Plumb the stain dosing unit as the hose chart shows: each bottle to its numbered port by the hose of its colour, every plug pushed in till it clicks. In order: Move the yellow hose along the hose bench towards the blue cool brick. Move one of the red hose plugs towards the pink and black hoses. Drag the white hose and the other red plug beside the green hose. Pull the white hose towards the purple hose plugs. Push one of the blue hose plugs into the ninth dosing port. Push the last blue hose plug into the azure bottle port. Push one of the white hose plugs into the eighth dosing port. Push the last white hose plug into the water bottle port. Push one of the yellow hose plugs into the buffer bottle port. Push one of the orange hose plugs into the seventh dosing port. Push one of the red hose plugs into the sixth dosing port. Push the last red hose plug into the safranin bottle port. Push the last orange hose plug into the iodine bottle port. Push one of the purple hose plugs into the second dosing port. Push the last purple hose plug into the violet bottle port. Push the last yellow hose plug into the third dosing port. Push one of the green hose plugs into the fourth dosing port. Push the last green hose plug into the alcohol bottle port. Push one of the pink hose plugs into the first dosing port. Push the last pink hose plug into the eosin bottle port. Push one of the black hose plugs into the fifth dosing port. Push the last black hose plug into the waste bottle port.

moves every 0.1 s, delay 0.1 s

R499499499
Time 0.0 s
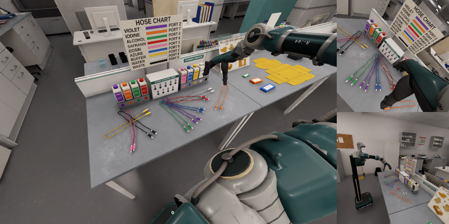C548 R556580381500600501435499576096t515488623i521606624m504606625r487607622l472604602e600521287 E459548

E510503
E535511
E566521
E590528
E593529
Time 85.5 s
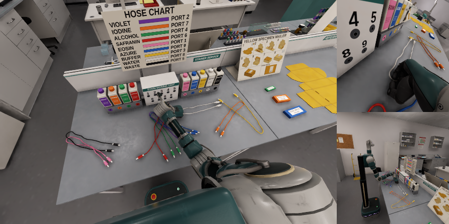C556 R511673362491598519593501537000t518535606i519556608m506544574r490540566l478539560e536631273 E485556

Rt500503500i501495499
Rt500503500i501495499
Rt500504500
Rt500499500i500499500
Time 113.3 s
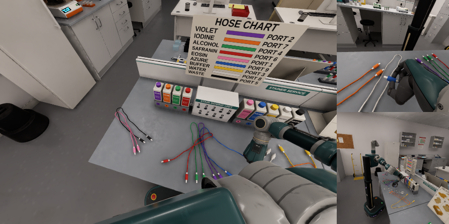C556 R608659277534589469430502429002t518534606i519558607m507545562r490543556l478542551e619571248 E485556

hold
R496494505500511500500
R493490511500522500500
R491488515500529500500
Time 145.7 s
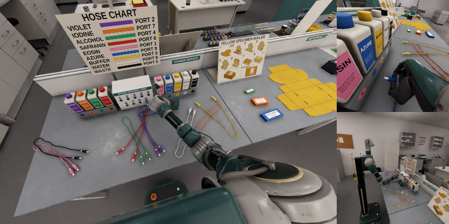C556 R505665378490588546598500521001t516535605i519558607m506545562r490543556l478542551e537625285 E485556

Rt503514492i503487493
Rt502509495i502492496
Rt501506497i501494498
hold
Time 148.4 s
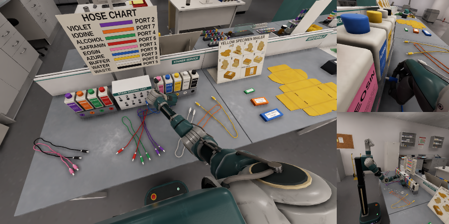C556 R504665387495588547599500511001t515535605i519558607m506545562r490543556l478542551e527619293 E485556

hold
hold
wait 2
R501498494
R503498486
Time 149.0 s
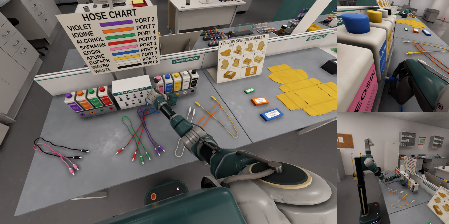C556 R504665387495588547599500511001t515535605i518558607m506545562r490543556l478542551e527619293 E485556

R505499480t503514493i502487493
R504499481t502509496i502491496
R503500487t502506497i500494497
hold
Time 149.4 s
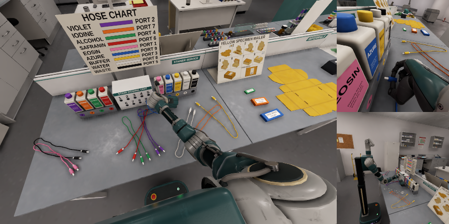C556 R505665381495588548599500511001t516535606i523557607m506545562r490543556l478542551e531623288 E485556

hold
hold
hold
hold
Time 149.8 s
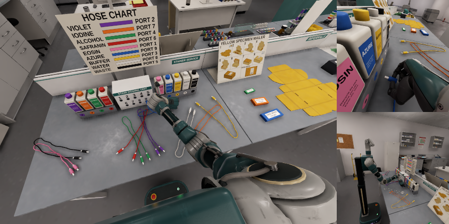C556 R506665380495588547599500511002t517535606i519558607m506545562r490543556l478542551e532623287 E485556

hold
R498500504500497500500
R497502510500494499500
R497502512501494499500
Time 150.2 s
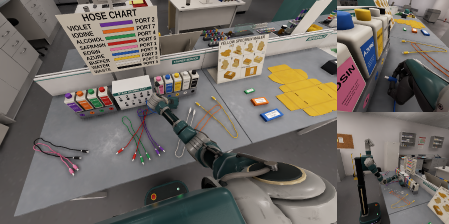C556 R505665382494588547599500514002t517535606i519558607m506545562r490543556l478542551e532623288 E485556

R497501511501496500500
R497500508
R497499507500499500500
R497499506
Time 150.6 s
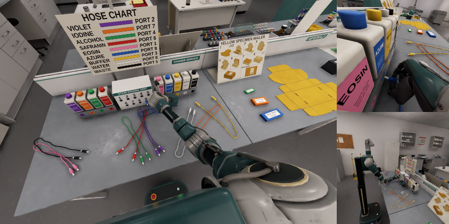C556 R504666386492588547598499518002t517535606i519558607m506545562r490543556l478542551e531622290 E485556

R498499505
hold
R499499501t501508497i501492496
Rt502510496i502490495
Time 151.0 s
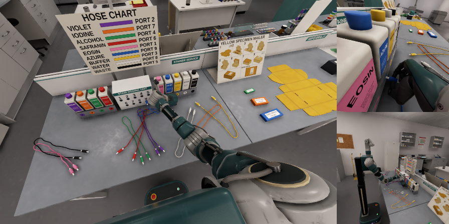C556 R504666388492588547598499519002t516535605i519558607m506545562r490543556l478542551e530621292 E485556

Rt502512495i502489494
Rt503513494i503487493
Rt503514492i503486491
Rt503515492i503485491
hold
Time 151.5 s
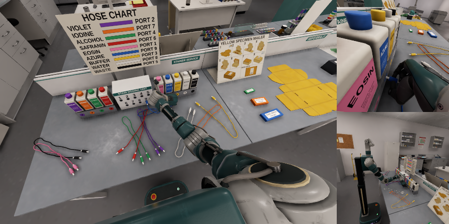C556 R504666388492588547598499519001t516535605i518558607m506545562r490543556l478542551e530620292 E485556

R499498501t504518490i504483489
R498494500t505524484i505478483e501497505
R497491500500501500500t505525483i505477482
R497492501500502500500t506526483i506476482
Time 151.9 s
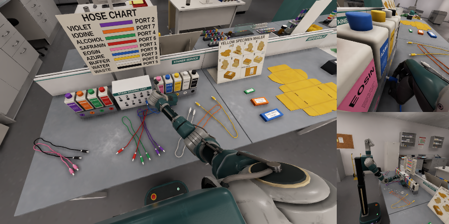C556 R503665388492588547598499519000t516536605i518558607m506545562r490543556l478542551e530620292 E485556

R496493503501503500500
R495494505501503500500
R495494507501504500500t506525482i506475480
R495494509501504500500
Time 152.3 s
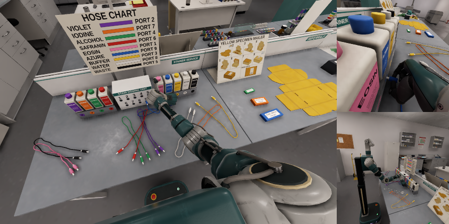C556 R503665388494588547599499514000t515537606i518558608m506545562r490543556l478542551e528619294 E485556

R494494509501503500500
R494494509501502501500
R494494509
R494495508502500500500
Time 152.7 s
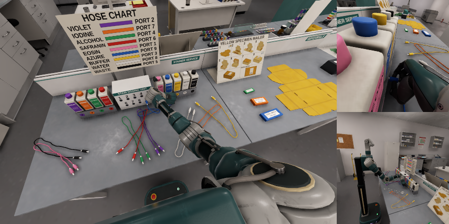C556 R502665390496588546600499509000t512538605i518559608m506545562r490543556l478542551e524617297 E485556

R495496508
R497496505501500500500
R498495505
R499495505
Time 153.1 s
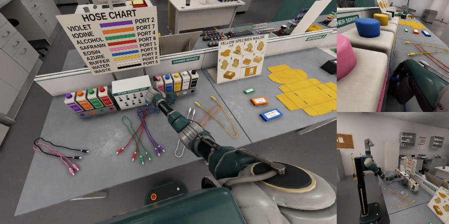C556 R502665391497588547600499509000t512538605i518559608m506545562r490543556l478542551e524616298 E485556

R499495504
R499496502504499501500
R499496499506498502500
hold
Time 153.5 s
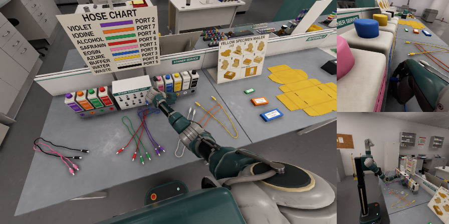C556 R502664391496587549600500509000t512537605i518559608m506545562r490543556l478542551e525617296 E485556

R499496500503499500500t509526481i506474480
R499496500502500500500
hold
hold
R499497500t508523483i505476482m500500501r500500501
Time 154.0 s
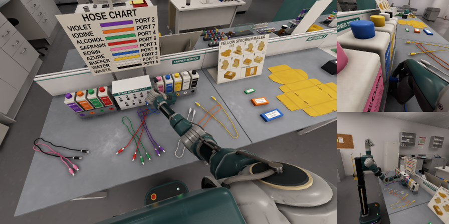C556 R503664390494586552599500510000t513537606i518559608m506545562r490543556l478542551e527618294 E485556

Rt506512492i502487491m500499505r500499502l501498502
R499498499t505497499i500502498m500498508r500498505l500499504
Rt503491502i496507500m500500506r500498509l500498505
R498498500t504490503i492509500m500500506r500498508
R499499498t502492502i496507501m500500505l500500502
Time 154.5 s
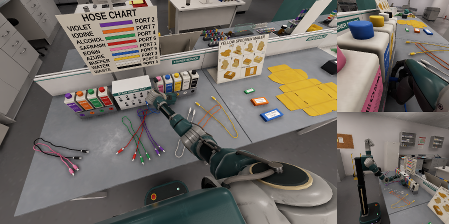C556 R502664390494585552599500510003t517534605i521561607m506543569r490541561l478540555e526618294 E485556

R500492496t501498499i499502500r500500503l500500502
R502484492t500500499
R505480483t499501499
R507480474r500500499l501500502
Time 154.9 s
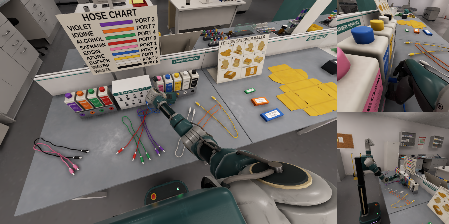C556 R503661389494585552599500510013t518527607i517567608m506543574r490540567l478539558e528619293 E485556

R508484469e518512484
R507488472e516510486
R504494482
hold
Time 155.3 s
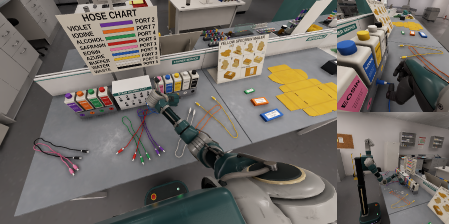C556 R505654379494585552599500511012t517528606i517567608m506543574r490540566l479539559e535624287 E485556

hold
R499499499
hold
hold
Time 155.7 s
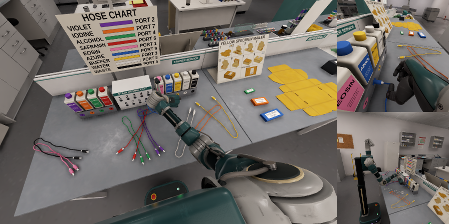C556 R506654377494585552599500511012t517528606i517567608m506543574r490540566l479539560e535625286 E485556

B500506500
B500517500
B500531500
B500543500
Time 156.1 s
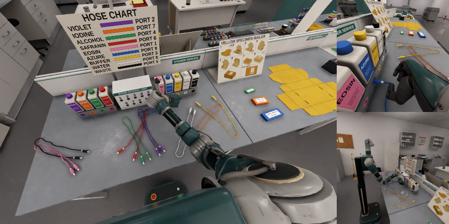C556 R505654377494585552599501510012t517528606i517567608m506543574r490540566l479539560e534625285 E485556

B501554501
B501561500
B501564500
B500565500
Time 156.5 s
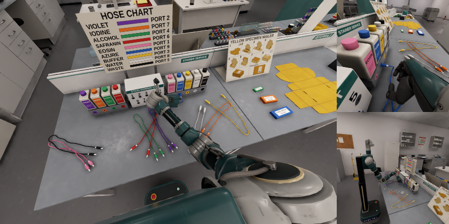C556 R505654377494585552599500511012t517528606i517567608m506543574r490540566l479539560e534625286 E485556

B500563500
B500559500
B501551500
B501542500
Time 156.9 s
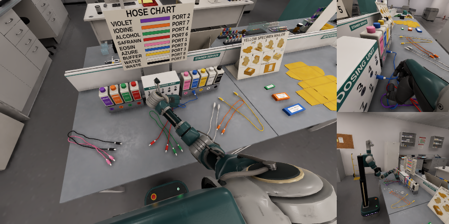C556 R506654377494585552599500510012t517528606i517567608m506543574r490540566l479539560e536625286 E485556

R501500500 B500530500
B500517500
hold
hold
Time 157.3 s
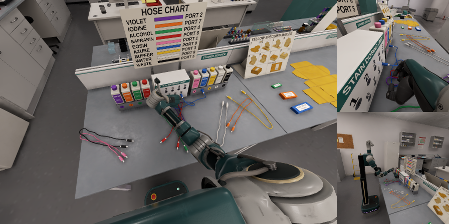C556 R507654377495585552599500510012t517528606i517567608m506543574r490540566l479539560e537625286 E485556

hold
hold
hold
hold
